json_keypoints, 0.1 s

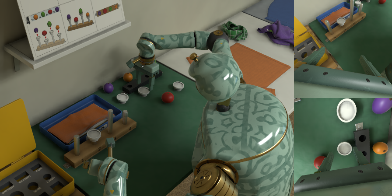R 476 -480 60, -2 1 -100, 88 -47 -2, 62. L 469 121 133, 34 -65 -68, -94 -22 -26, 110. Base. Camera 172 1055 1172, 15 -78 -60, -97 -24 7
{"right": {"points": [477.7, -481.3, 179.9, 439.7, -461.2, 60.7, 511.9, -499.5, 59.2]}, "left": {"points": [427.9, 199.2, 214.3, 408.2, 107.0, 115.7, 529.9, 135.9, 149.6]}, "base": [0.0, 0.0, 0.000]}

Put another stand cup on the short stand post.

{"right": {"points": [478.7, -485.4, 173.1, 441.2, -465.9, 53.6, 513.3, -504.1, 52.6]}, "left": {"points": [428.1, 199.4, 214.2, 408.2, 107.2, 115.6, 530.3, 136.1, 149.5]}, "base": [0.0, -0.1, 0.000]}
